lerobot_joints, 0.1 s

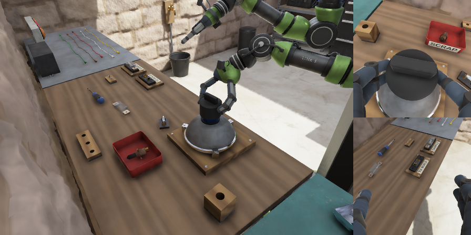R joints 32 -6 125 40 -73 78, 530 -431 283, 62 -44 -65, -57 -82 0, 126, tips 0 -75 146, 12 74 147, -12 74 147. L joints -46 9 89 -35 -50 163, 561 -67 163, 60 41 -69, 56 -83 0, 65, tips 0 42 145, 12 -41 146, -12 -41 147. Torso joints 749. Camera 782 540 589, -13 -79 -59, -98 21 -7
{"right_j1.pos": 32.2, "right_j2.pos": -5.8, "right_j3.pos": 125.0, "right_j4.pos": 39.9, "right_j5.pos": -72.8, "right_j6.pos": 78.2, "right_grip.pos": 100, "right_thumb_x.pos": 0.0, "right_thumb_y.pos": -74.8, "right_thumb_z.pos": 145.6, "right_index_x.pos": 11.5, "right_index_y.pos": 73.7, "right_index_z.pos": 146.7, "right_middle_x.pos": -11.5, "right_middle_y.pos": 73.6, "right_middle_z.pos": 146.7, "left_j1.pos": -46.2, "left_j2.pos": 9.2, "left_j3.pos": 88.8, "left_j4.pos": -35.2, "left_j5.pos": -49.5, "left_j6.pos": 163.2, "left_grip.pos": 52, "left_thumb_x.pos": 0.0, "left_thumb_y.pos": 41.5, "left_thumb_z.pos": 145.2, "left_index_x.pos": 11.5, "left_index_y.pos": -40.8, "left_index_z.pos": 146.5, "left_middle_x.pos": -11.5, "left_middle_y.pos": -41.2, "left_middle_z.pos": 146.8, "t1.pos": 749.3}

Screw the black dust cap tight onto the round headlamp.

{"right_j1.pos": 32.2, "right_j2.pos": -5.8, "right_j3.pos": 125.0, "right_j4.pos": 39.9, "right_j5.pos": -72.8, "right_j6.pos": 78.2, "right_grip.pos": 100, "right_thumb_x.pos": 0.0, "right_thumb_y.pos": -74.8, "right_thumb_z.pos": 145.6, "right_index_x.pos": 11.5, "right_index_y.pos": 73.6, "right_index_z.pos": 146.8, "right_middle_x.pos": -11.5, "right_middle_y.pos": 73.6, "right_middle_z.pos": 146.8, "left_j1.pos": -46.2, "left_j2.pos": 9.0, "left_j3.pos": 87.0, "left_j4.pos": -36.1, "left_j5.pos": -47.9, "left_j6.pos": 164.7, "left_grip.pos": 40, "left_thumb_x.pos": 0.0, "left_thumb_y.pos": 23.3, "left_thumb_z.pos": 142.4, "left_index_x.pos": 11.5, "left_index_y.pos": -25.0, "left_index_z.pos": 144.5, "left_middle_x.pos": -11.5, "left_middle_y.pos": -25.3, "left_middle_z.pos": 144.9, "t1.pos": 749.3}
